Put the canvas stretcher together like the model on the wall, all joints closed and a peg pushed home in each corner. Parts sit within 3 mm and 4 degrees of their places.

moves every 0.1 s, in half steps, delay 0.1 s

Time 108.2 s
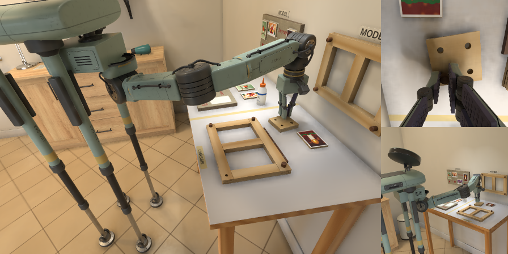C535 R576608416500600500401500490012e494554378

R498480500e501486504
R496468497e496478503
R490460489e489478495
R474460473e475476479
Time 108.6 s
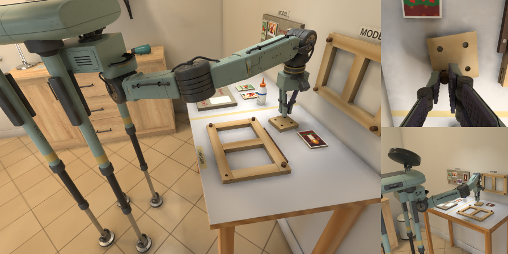C535 R575603415500600500401500490012e493550377

R456468456
R439482438
R427494423
R422500418e419496434
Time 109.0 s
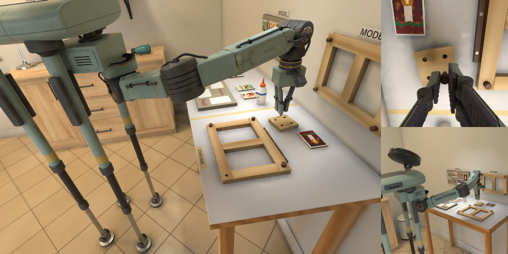C535 R562597402501600500401501490012e480548365

R420502416e411494439
R418502416e408498446
R418502416e409504452
R416502412e408506458
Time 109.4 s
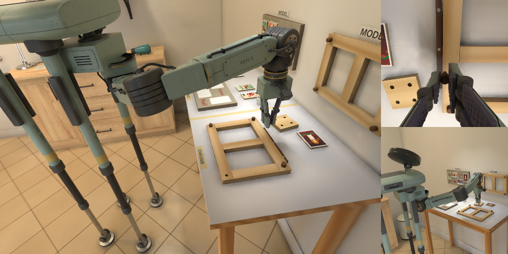C535 R547597386501600500401501490012e459547353

R416500414e406508464
R418500414e405508470
R420502416e408508478
R422504418e413506485
